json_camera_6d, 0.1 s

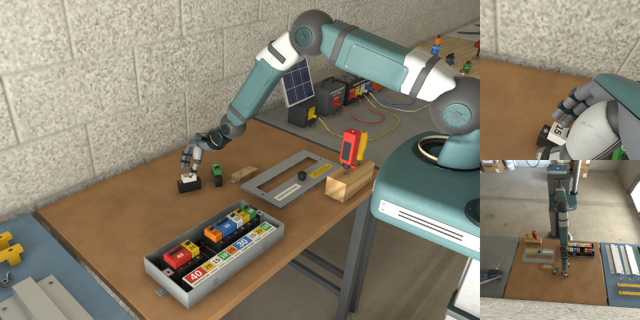R -163 28 1307, -40 87 29, -43 -46 78, 39, tips 15 20 124, 21 74 125, 4 74 125. Base. Camera 1588, 2 -86 -50
{"arm": {"position": [-0.163, 0.028, 1.307], "rotation": [-0.809, -0.190, -0.556, -0.428, -0.457, 0.780], "gripper": 0.039, "thumb": [0.015, 0.020, 0.124], "index": [0.021, 0.074, 0.125], "middle": [0.004, 0.074, 0.125]}, "base": [0.000, 0.000, 0.000]}

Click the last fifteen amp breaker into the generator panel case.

{"arm": {"position": [-0.163, 0.021, 1.345], "rotation": [-0.822, -0.188, -0.538, -0.407, -0.467, 0.785], "gripper": 0.040, "thumb": [0.015, 0.019, 0.125], "index": [0.021, 0.074, 0.125], "middle": [0.004, 0.075, 0.125]}, "base": [0.000, 0.000, 0.000]}
